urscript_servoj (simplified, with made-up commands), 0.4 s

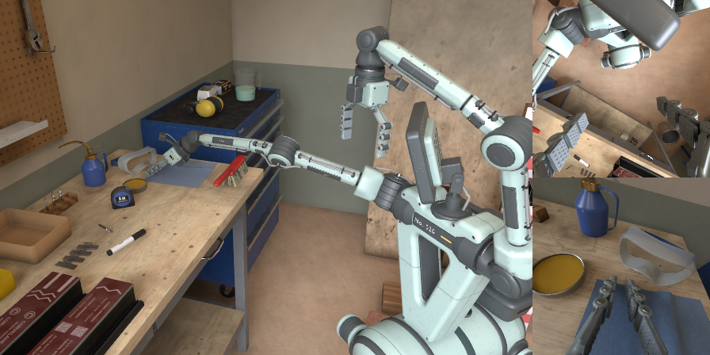R joints 112 41 129 27 58 36 -30, 647 -871 175, 59 -52 -61, -67 -75 -1, 18. L joints 162 1 -106 59 -20 115 -115, 327 -66 506, 0 0 -100, 0 100 0, 116. Torso joints 247. Camera 979 731 926, -40 -80 -44, -89 45 0
right: servoj([1.9584, 0.7215, 2.2533, 0.4686, 1.0159, 0.6259, -0.5278])
right: rq_move(216)
left: servoj([2.8238, 0.0184, -1.8460, 1.0352, -0.3444, 2.0100, -2.0115])
left: rq_move(0)
set_torso([0.247])

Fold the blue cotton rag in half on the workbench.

right: servoj([1.9287, 0.7207, 2.1982, 0.4462, 1.0880, 0.6485, -0.5262])
left: servoj([2.8219, 0.0142, -1.8465, 1.0293, -0.3450, 2.0123, -2.0127])
